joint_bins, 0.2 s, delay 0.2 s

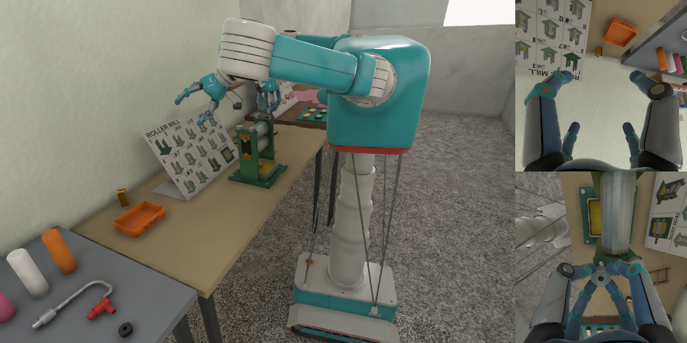R joints 89 44 -74 116 -85 88 -32, 368 -101 276, 1 0 -100, 52 -86 0, 22, tips 0 -18 122, 18 0 122, 0 17 122, -17 0 122. L joints 97 68 -84 126 -128 80 -130, 523 241 381, 76 13 -63, -56 62 -55, 103, tips 0 59 123, 59 0 123, 0 -58 124, -59 0 123. Torso joints 490. Base. Camera 98 995 619, 26 -83 -49, -96 -26 -6

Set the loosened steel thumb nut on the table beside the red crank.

125 142 129 140 129 128 151 14 128 128 128 128 128 128 128 128 128 128 128 128 128 128 128 128 128 128 128 209 128 128 128 128 128 128 128 128 128 128 128 128 128 128 128 128
